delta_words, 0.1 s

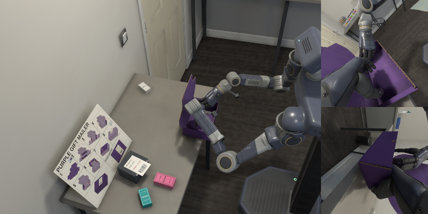R 99 1478 1351, -72 61 33, -37 6 -93, 4, tips 13 39 123, 21 58 123, 5 58 125, -13 58 121, -28 59 109. L 70 1432 1198, -12 99 -1, -33 -5 -94, 63, tips 15 -9 125, 22 -88 125, 4 -85 125, -12 -84 121, -28 -87 109. Base. Camera 2377, -7 74 67, 100 9 0

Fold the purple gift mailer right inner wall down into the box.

R left 28 away 10 ccw 1 tipleft 2 close 4t506531484i499489496m500490496r500497499l500500500 L left 5 up 26 near 6 tipaway 1 cw 1 tipleft 3 close 2t500500500i499504500m500500500r500500500l500500500 B500500500
